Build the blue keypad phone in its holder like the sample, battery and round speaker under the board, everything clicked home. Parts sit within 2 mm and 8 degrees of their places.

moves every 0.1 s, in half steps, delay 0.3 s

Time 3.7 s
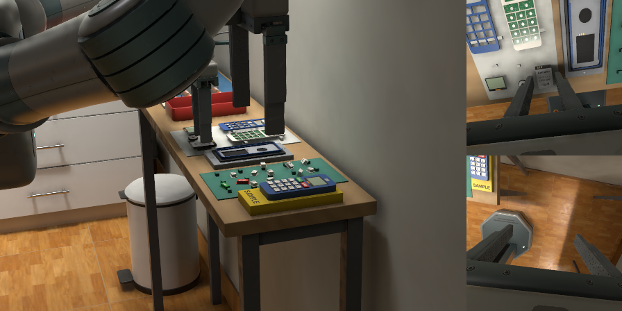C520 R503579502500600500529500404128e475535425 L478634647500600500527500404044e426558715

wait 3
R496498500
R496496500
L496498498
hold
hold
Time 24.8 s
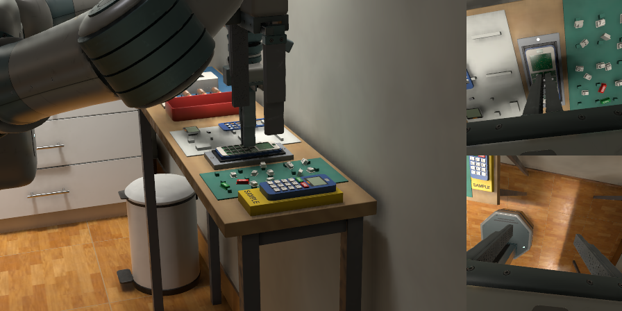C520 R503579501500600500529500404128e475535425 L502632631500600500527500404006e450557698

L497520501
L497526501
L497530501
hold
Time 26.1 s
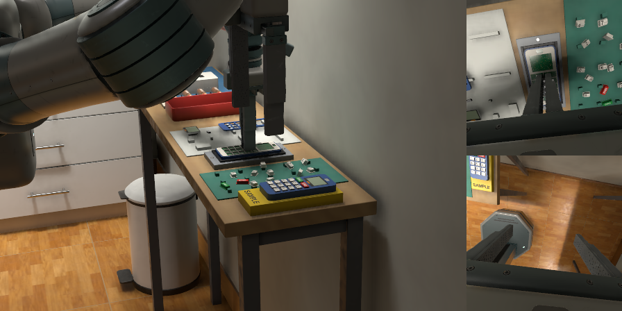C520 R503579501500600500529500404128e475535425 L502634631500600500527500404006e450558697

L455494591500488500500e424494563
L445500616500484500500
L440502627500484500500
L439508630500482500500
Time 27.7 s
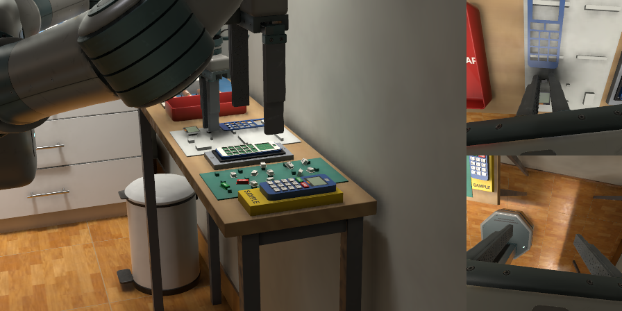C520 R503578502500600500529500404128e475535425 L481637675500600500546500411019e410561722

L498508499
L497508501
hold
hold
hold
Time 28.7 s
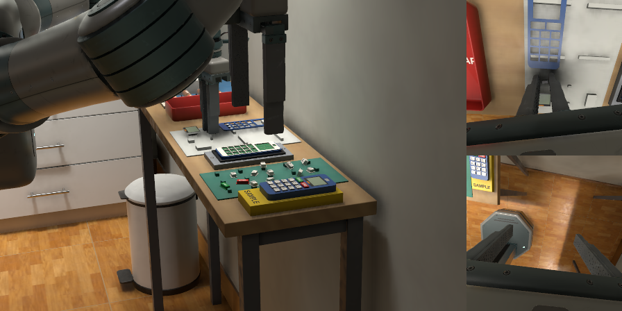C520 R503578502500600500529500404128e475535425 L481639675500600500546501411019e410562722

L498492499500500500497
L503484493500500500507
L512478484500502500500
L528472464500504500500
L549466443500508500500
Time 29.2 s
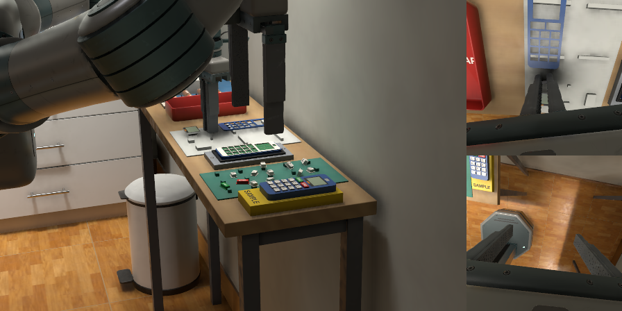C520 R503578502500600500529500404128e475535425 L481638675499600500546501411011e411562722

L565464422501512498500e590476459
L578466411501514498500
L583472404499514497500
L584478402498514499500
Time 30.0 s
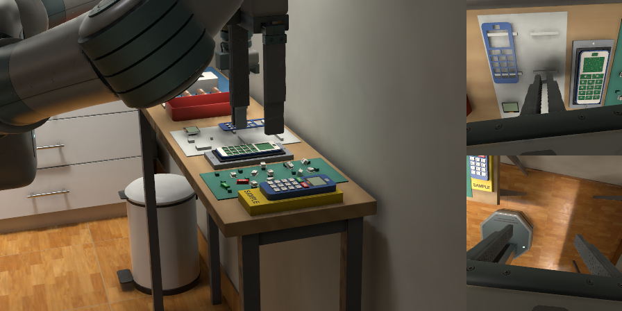C520 R503579502500600500529500404128e475535425 L499630655500600500536500407011e432557711

L564514426499510497500
L545514446
L528512469499504497500
L511508485
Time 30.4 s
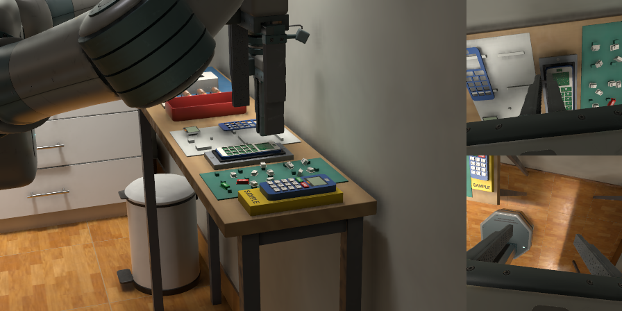C520 R503579501500600500529500404128e475535425 L512630640499600501530501405011e448556699

L503506495
L498504499
hold
hold
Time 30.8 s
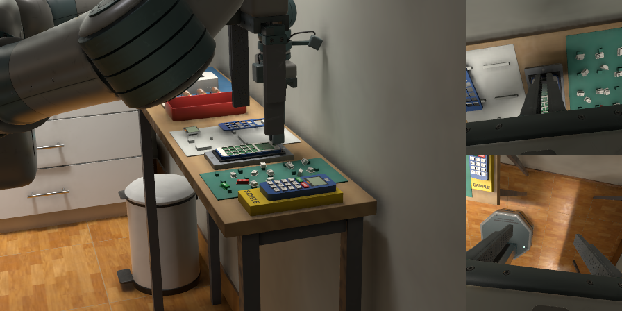C520 R503579501500600500529500404128e475535425 L517632635500600500527500404011e454557693

hold
L496502503
L496504503500502500500
hold
L499504502
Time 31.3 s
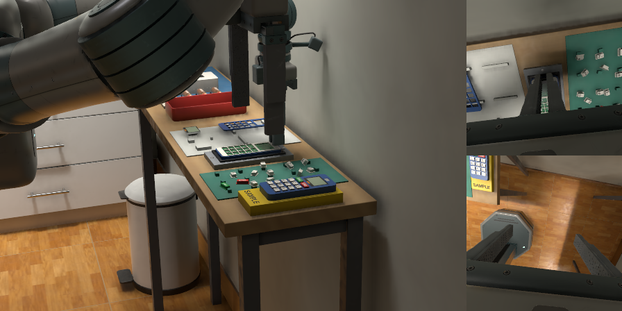C520 R503579501500600500529500404128e475535425 L517633635500600500527500404011e454558693

hold
hold
hold
L497500501500500500510
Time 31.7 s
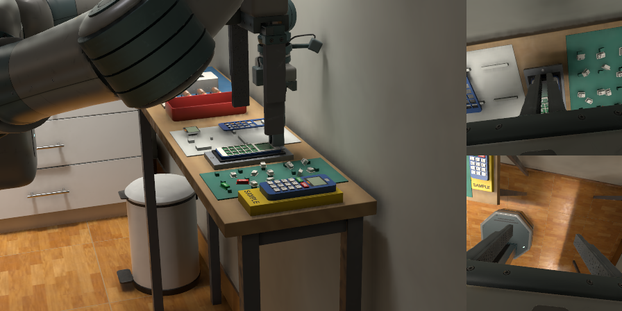C520 R503579501500600500529500404128e475535425 L517634635500600500527500404011e454558693

L497500501500500500505
hold
hold
L497498501
L497490501
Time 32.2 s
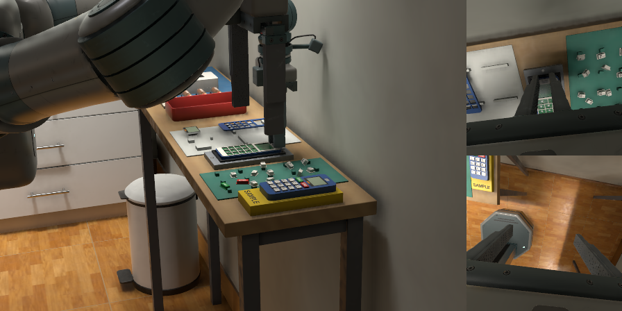C520 R503579501500600500529500404128e475535425 L517634635500600500527500404019e454559693

L495482502
L486480511
L471484524500500500536
L446490545
L421492564
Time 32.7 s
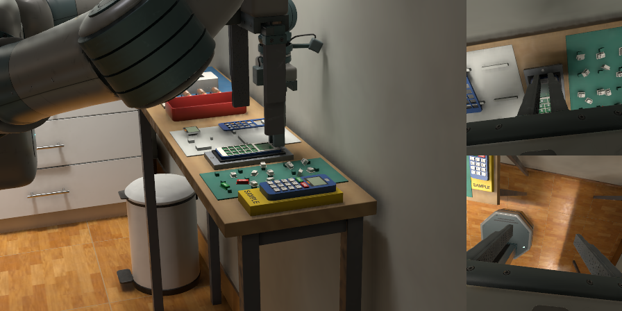C520 R503579501500600500529500404128e475535425 L517633635500600500527500404016e454558693

L402494582
L389498589e394500585
L386502592e386502581
L386506592e379506578
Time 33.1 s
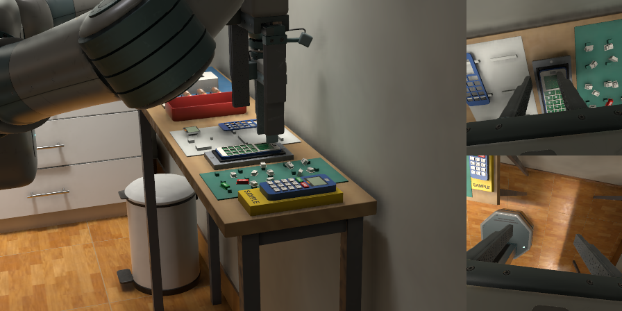C520 R503579501500600500529500404128e475535425 L510631640500600501527501404052e448557699

L386510592499498502500e376508570
L387512590
L393514587
L402516577
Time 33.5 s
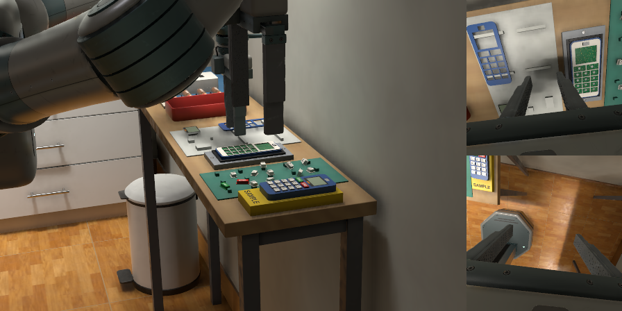C520 R503579502500600500529500404128e475535425 L494631654501600500526500404052e431557712

L425514560
L447512541
hold
hold
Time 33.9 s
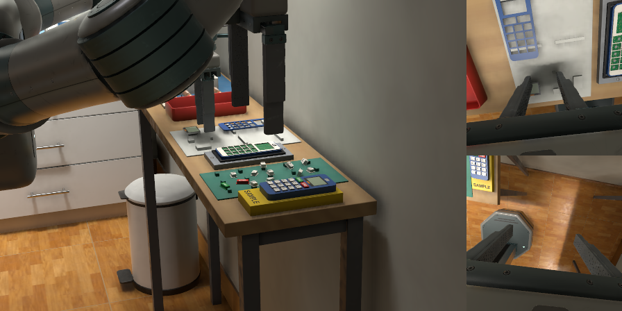C520 R503578502500600500529500404128e475535425 L477634668500600500527500404052e410559721

L494500504
hold
hold
L498498499
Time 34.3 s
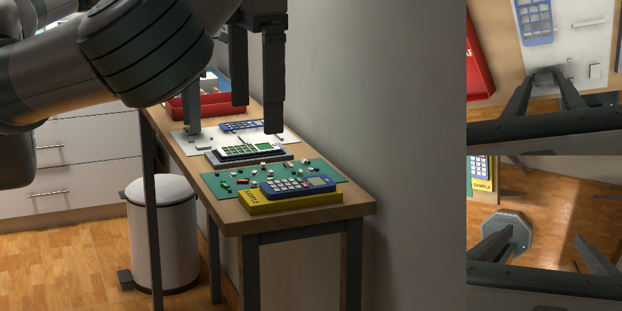C520 R503578502500600500529500404128e475535425 L471635673500600500527500404052e402561724

hold
L498502499
L498504499
L497506501
L497506501
hold
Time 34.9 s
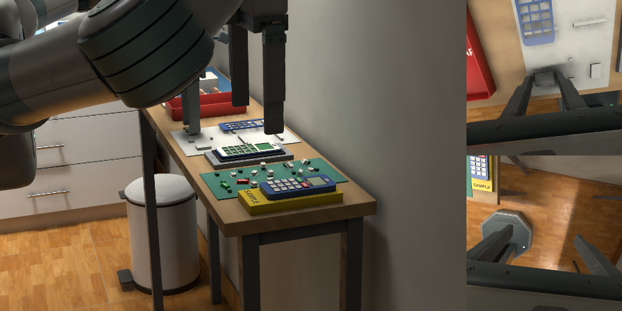C520 R503578502500600500529500404128e475535425 L470636673500600500527500404052e402561724

hold
hold
L498498499500502500486
hold
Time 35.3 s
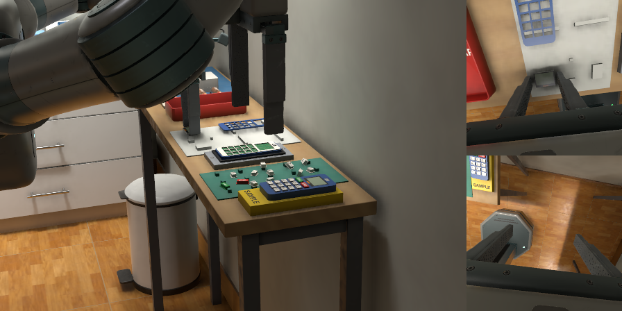C520 R503578502500600500529500404128e475535425 L470637673500600500527500404052e402562724

hold
hold
L498496499
L498492499
L503488493
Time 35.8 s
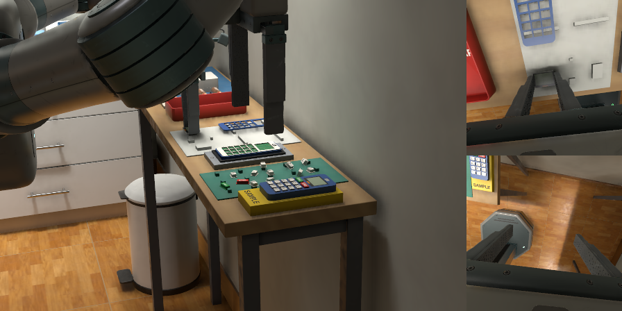C520 R503578502500600500529500404128e475535425 L470637673500600500527500404041e402562724

L512486484
L532484464
L556482442e581482474
L576482423
L587482410
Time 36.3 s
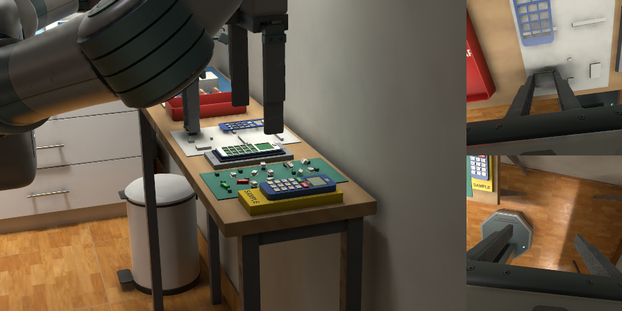C520 R503578502500600500529500404128e475535425 L471635673500600500526500404041e403561724

L592484404
L593488402
L593490400
L593494400499498497500e617494420
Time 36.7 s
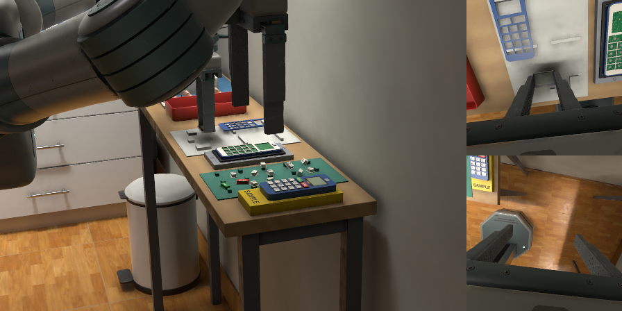C520 R503578502500600500529500404128e475535425 L481633663499600500526500404041e418559719

L592498404e606494422
L586502412
L570504427
L550504446
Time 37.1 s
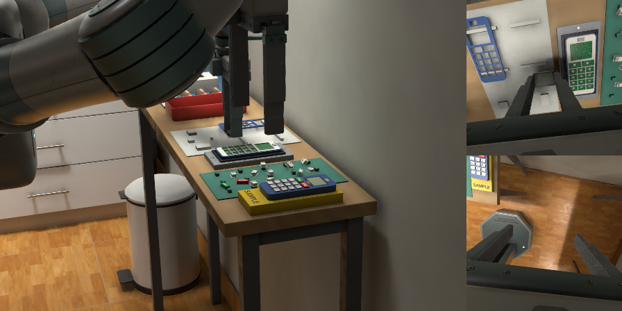C520 R503579502500600500529500404128e475535425 L496632647499600500527500404041e437558708

L529502467
L514504484
hold
L500504500
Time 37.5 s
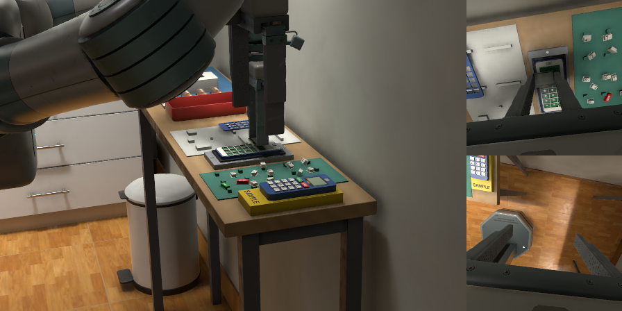C520 R503579501500600500529500404128e475535425 L508632635499600500527500404041e450557697

hold
hold
hold
hold
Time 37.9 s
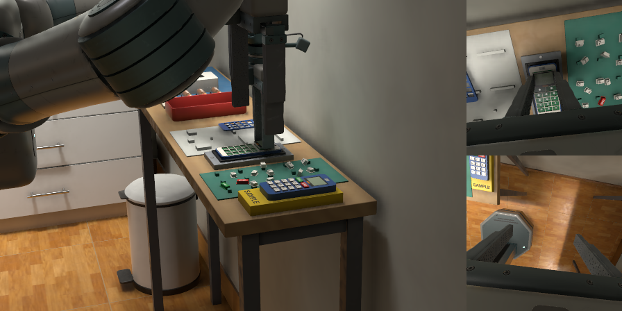C520 R503579501500600500529500404128e475535425 L510633633500600500527500404041e452558695

L496500503499500502500
L498500504
hold
L499500502499500502500
L497500501
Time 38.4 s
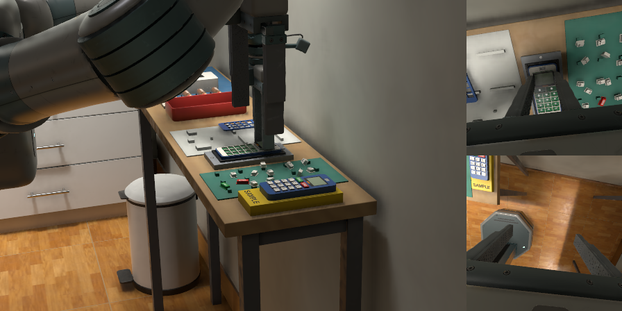C520 R503579501500600500529500404128e475535425 L510633633500600500527500404041e452558695

hold
hold
L497500501500500500505
hold
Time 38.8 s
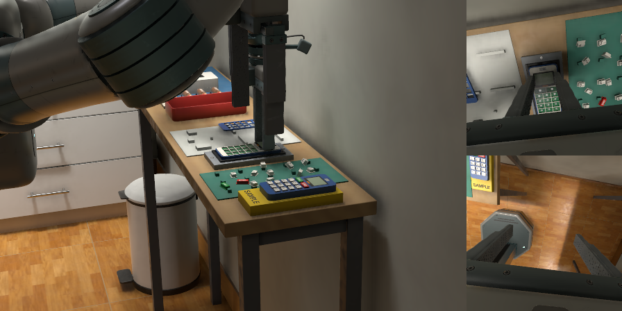C520 R503579501500600500529500404128e475535425 L510634633499600499527500404041e452558695

L497498501
L497490501
L497484501
L497484501501500498500
L498490499502500496500
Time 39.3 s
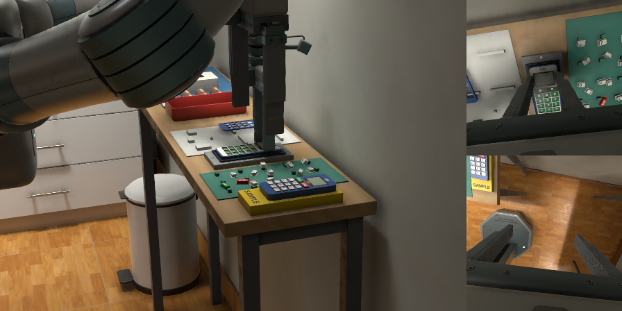C520 R503579501500600500529500404128e475535425 L510634633498600499527500404046e452558695

hold
hold
hold
L497498501500500500462
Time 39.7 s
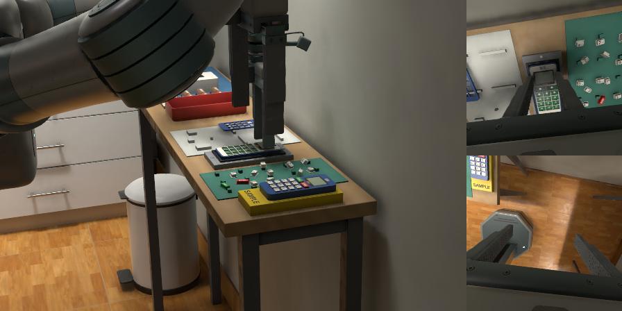C520 R503579501500600500529500404128e475535425 L510632633499600500527500404046e452557695

hold
hold
hold
hold
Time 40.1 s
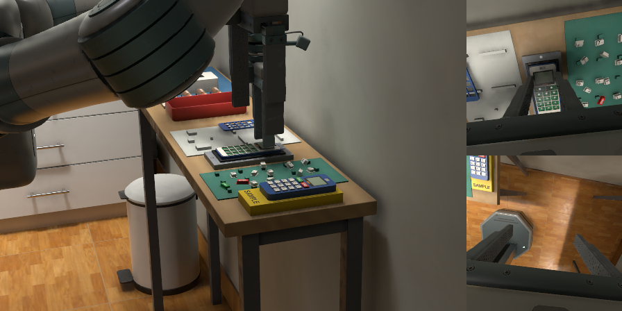C520 R503579501500600500529500404128e475535425 L510632633500600500527500404031e452557695

L499506502
L497512501
L497516501
L497516501
L497516501
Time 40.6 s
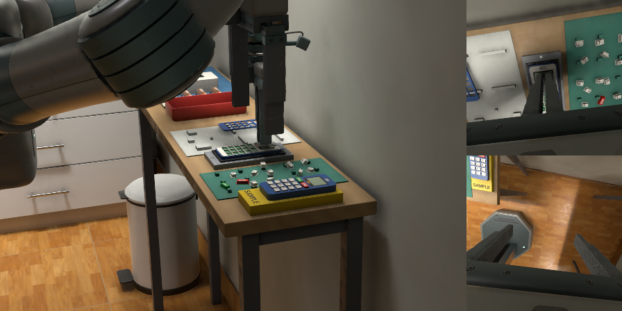C520 R503579501500600500529500404128e475535425 L510632633500600500527500404006e452557695

L497520501
L496526503
L496530503
hold
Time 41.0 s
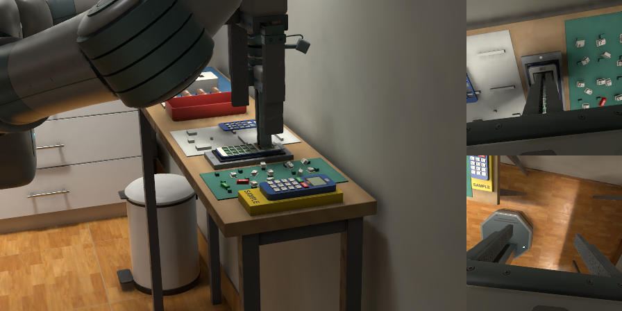C520 R503578501500600500529500404128e475535425 L510633633500600500527500404006e452558695

hold
hold
L496514503
L496502503
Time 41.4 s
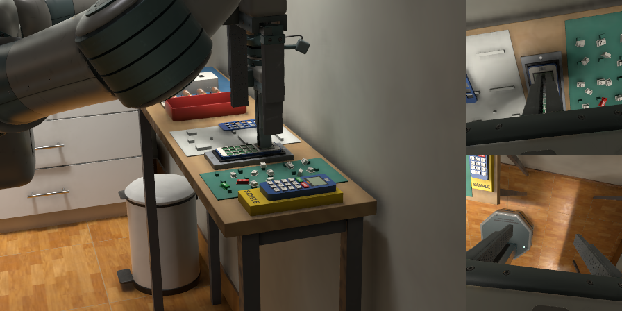C520 R502579501500600500529500404128e475535425 L510634633500600500527500404006e452559695

L496494503
L499490502
L506488492
L516486475501498498509
L536488448501496498500e544490450
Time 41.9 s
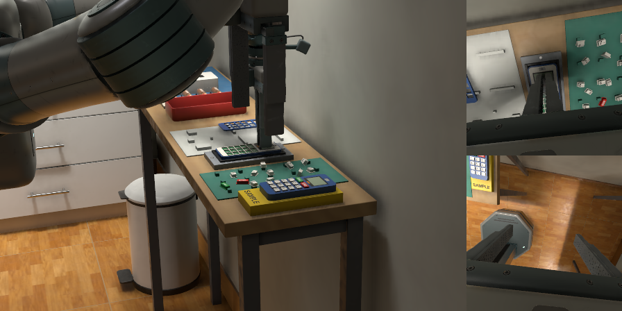C520 R503579501500600500529500404128e475535425 L510634633500600500527500404006e452559695

L553492425500494500500e561494427
L570498409500492500500e572500408
L576504401500492500500e576506394
L578508395499490497500e575510387
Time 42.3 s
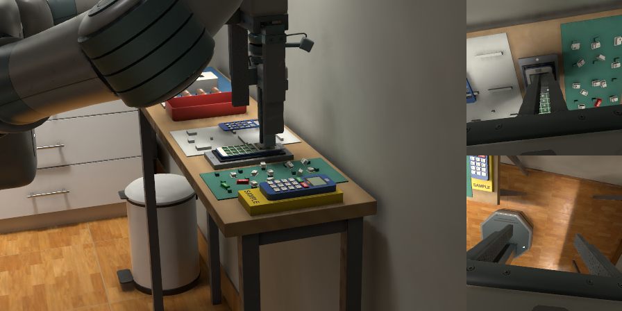C520 R503578502500600500529500404128e475535425 L513632630500600500528500404015e455558692

L578512395499490497500
L574516400499492497500
L567518410499492497500
L550516431
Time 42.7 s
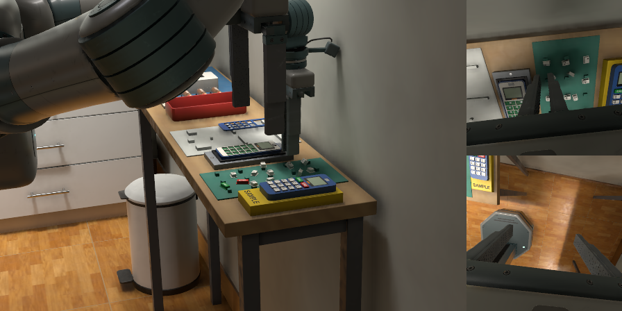C520 R503579501500600500529500404128e475535425 L524633615499600500532501405015e466558677

L533514454
L517512477
L507510490
L501510498
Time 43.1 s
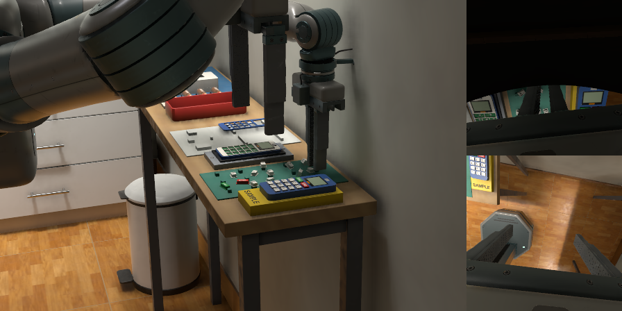C520 R503579501500600500529500404128e475535425 L535635601499600500537500407015e475560661

L498508499
hold
hold
hold
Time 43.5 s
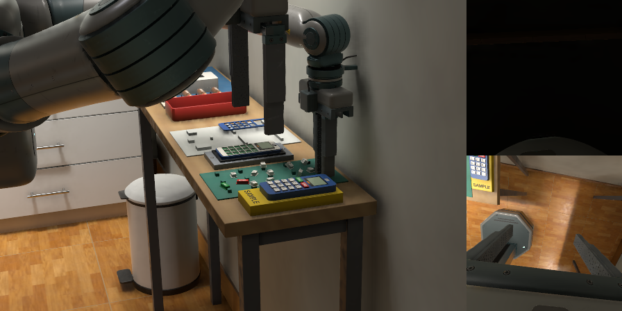C520 R503578502500600500529500404128e475535425 L538637598500600500537500407015e477562657

hold
L497498501500500500493
hold
L497498501500500500497
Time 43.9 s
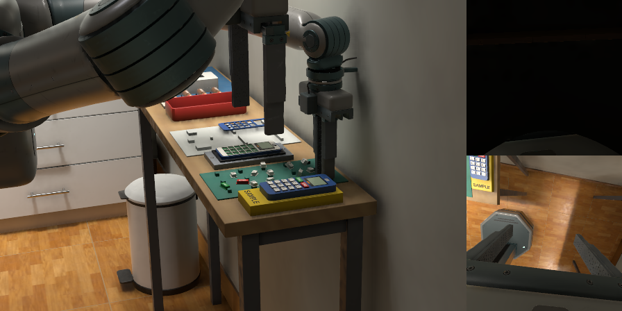C520 R503579501500600500529500404128e475535425 L538638597500600500537500407015e477562657

hold
L497498501
L497492501
L494488504500496500500
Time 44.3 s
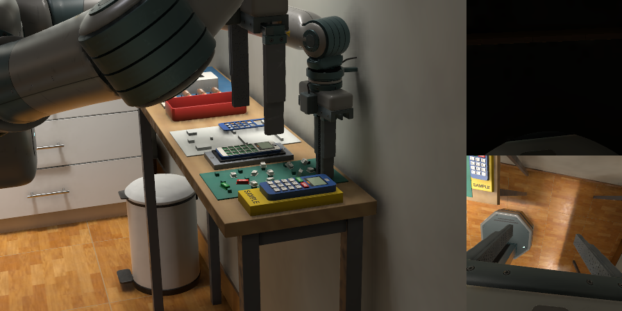C520 R503579501500600500529500404128e475535425 L538638597500600500537500407008e477562657

L489486510500490500500
L476484518500482500500
L462484529500470500500
L449482538500460500500
L442482543500452500500
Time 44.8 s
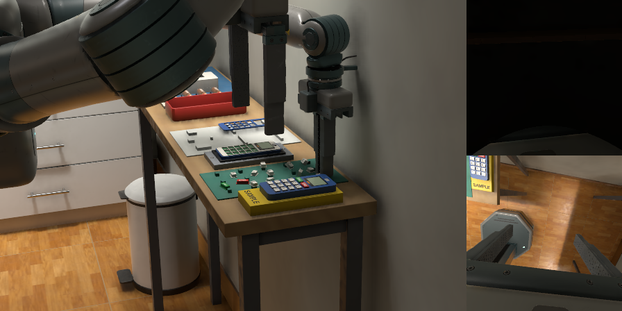C520 R503579501500600500529500404128e475535425 L537637598500600500539500408008e476561658

L438482546500448500500
L438484546499448502500
L436486547499448502500
L436486547499448502500
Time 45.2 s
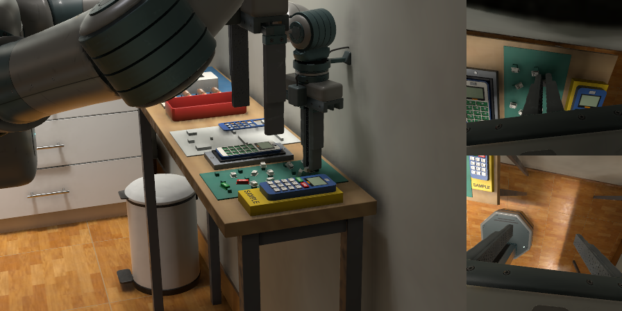C520 R503579501500600500529500404128e475535425 L531635602500600500555500416008e473559665

L436488547499448502500e461482559
L436488547499448502500
L438490548499448502500
L438492546500448500500
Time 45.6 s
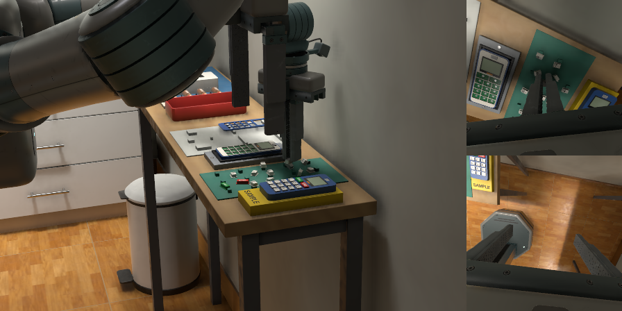C520 R503579501500600500529500404128e475535425 L522632610500600500576500435008e467557675

L438494546500448500500
L436496547500448500500
L436496547499446502500
L436496547499446502500
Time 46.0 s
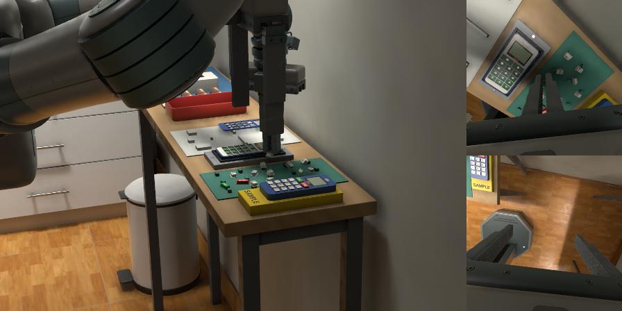C520 R503579501500600500529500404128e475535425 L512631617500600500591500459008e461554685

L436498547499448502500
L436500547499448502500
L439500544500450500500
L443502542500452500500
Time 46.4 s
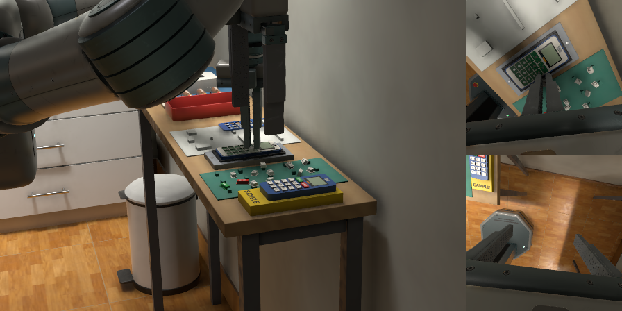C520 R503579501500600500529500404128e475535425 L503631624500600500599500487008e453553693

L452502535500460500500
L466504526499472502500
L477504516499482502500e482498514
L488506507
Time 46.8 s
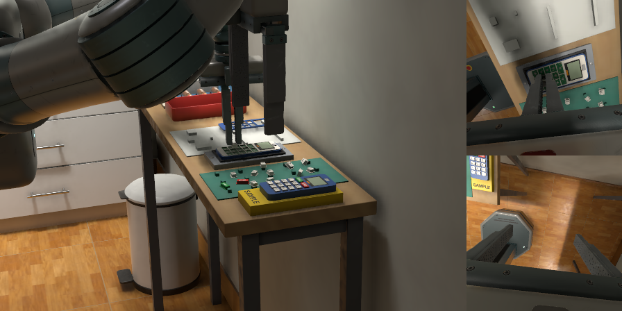C520 R503579501500600500529500404128e475535425 L493631631500600500599500514008e445553701

L494506504
L496506503
L497504501
hold
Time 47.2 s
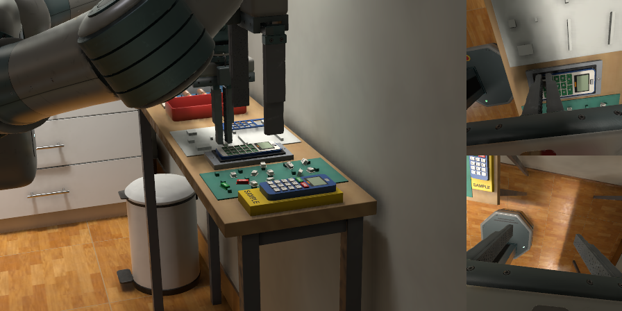C520 R503579502500600500529500404128e475535425 L489632634500600500596500527008e441553704

hold
hold
L497502501
L499506502500502500500
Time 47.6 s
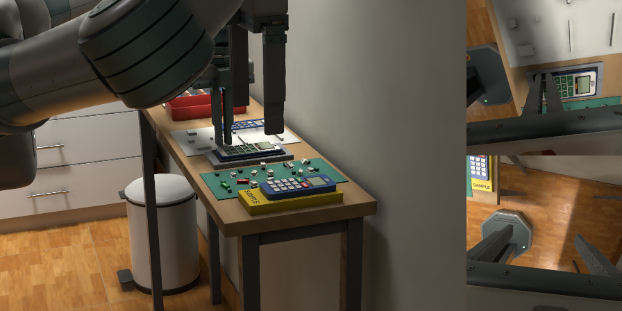C520 R503579502500600500529500404128e475535425 L489633634500600500596500528008e441553704

hold
hold
hold
hold
L497500501501500498505
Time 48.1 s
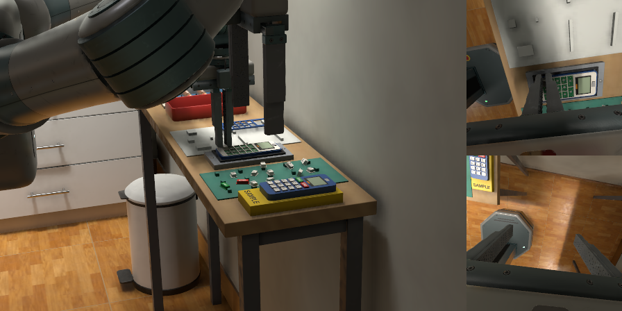C520 R503579501500600500529500404128e475535425 L489633634500600500596501527008e441554704

hold
hold
L497498501500500500500
L497494501
L497484501
